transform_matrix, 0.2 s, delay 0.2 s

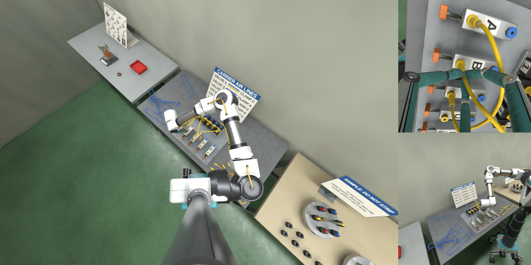R 452 96 102, 5 -22 -97, 50 -84 22, 2, tips 0 -10 199, 5 4 199, -4 4 199. Base. Head -2 69. Camera 31 -5 1143, 36 -1 -93, -4 -100 0
matrix: 0.866 0.497 0.055 0.452 0.496 -0.841 -0.217 0.096 -0.062 0.215 -0.975 0.102; gripper: 0.002; thumb: 0.000 -0.010 0.199; index: 0.005 0.004 0.199; middle: -0.004 0.004 0.199
base: 0.000 0.000 0.000
head: -0.037 1.200

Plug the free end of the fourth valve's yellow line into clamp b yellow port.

matrix: 0.866 0.498 0.052 0.450 0.496 -0.840 -0.219 0.095 -0.065 0.215 -0.974 0.094; gripper: 0.021; thumb: 0.000 0.008 0.192; index: -0.018 -0.011 0.188; middle: 0.018 -0.010 0.188
